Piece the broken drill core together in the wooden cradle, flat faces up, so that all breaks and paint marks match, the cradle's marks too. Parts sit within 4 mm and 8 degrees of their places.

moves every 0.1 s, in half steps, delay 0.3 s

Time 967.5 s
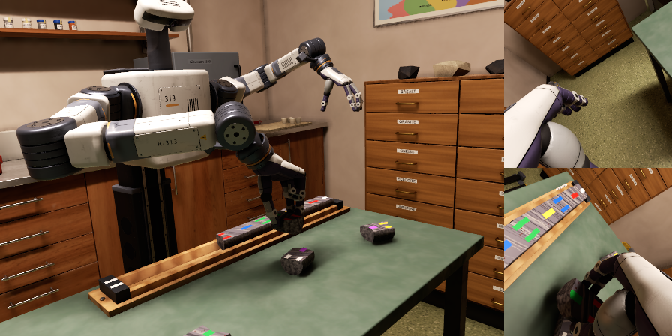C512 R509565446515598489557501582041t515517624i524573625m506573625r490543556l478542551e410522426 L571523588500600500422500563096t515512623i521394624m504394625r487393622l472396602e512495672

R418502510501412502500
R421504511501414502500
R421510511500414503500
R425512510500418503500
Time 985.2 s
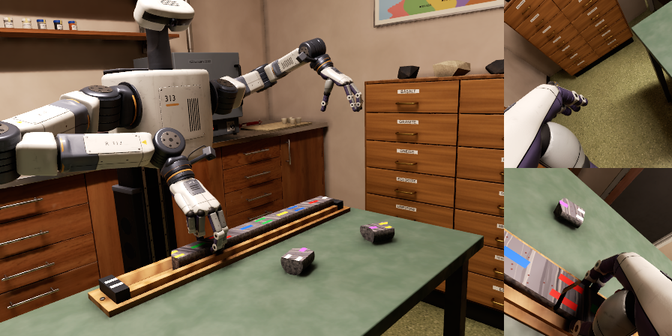C512 R472579452501600500568500426042t515519624i524575625m506575625r490541556l478541551e382521428 L571523588500600500422500563096t515512623i521394624m504394625r487393622l472396602e512495672

Rt500489500i500511500m500512500r499499504l501497503
Rt500494500i500505500m500506500l500498505
Rm500500499r500500506l500499503
R500496500t500502500i500498500m500498500l500500502
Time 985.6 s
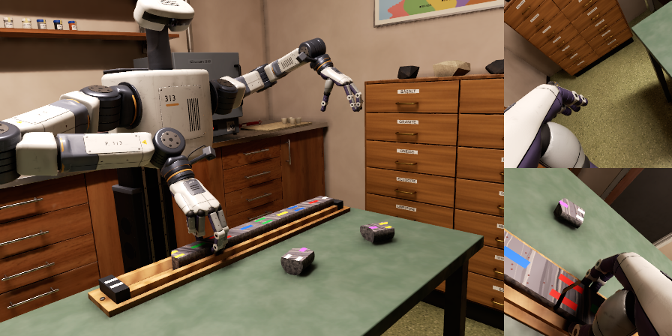C512 R472579452501600500568500426057t515511625i523583626m506583625r491541558l478541552e382521428 L571523588500600500422500563096t515512623i521394624m504394625r487393622l472396602e512495672

R498486501r500500504l501500502
R501464502
R504438502r500500502l500500502
R516432507r500500501l500500502e525474493
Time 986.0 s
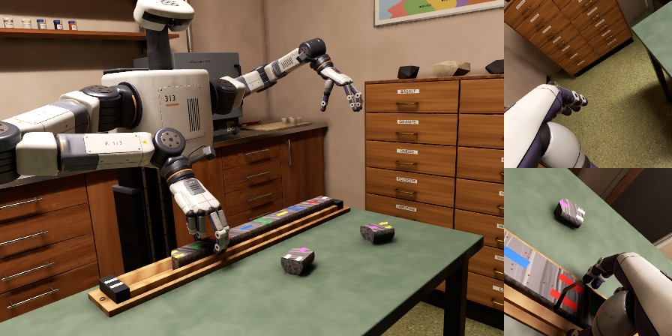C512 R472579452501600500568500426063t515508624i524585626m506586625r491540564l478539556e382521428 L571523588500600500422500563096t515512623i521394624m504394625r487393622l472396602e512495672

R532450517e554482490
R545476530500500503500l500500502
R549494540
R539502541
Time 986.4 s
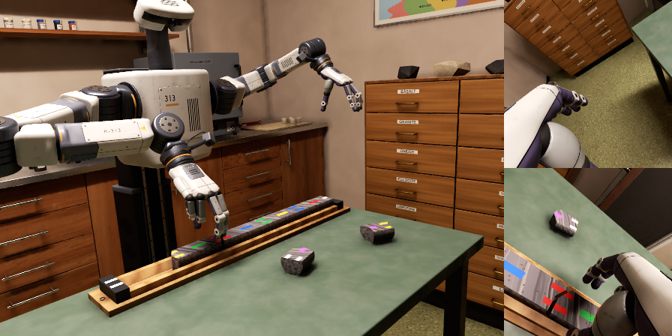C512 R474568453501600500568500426062t515509624i524585626m506586625r490540566l479539558e386517427 L571523588500600500422500563096t515512623i521394624m504394625r487393622l472396602e512494672

R524504532
R510502518
hold
hold
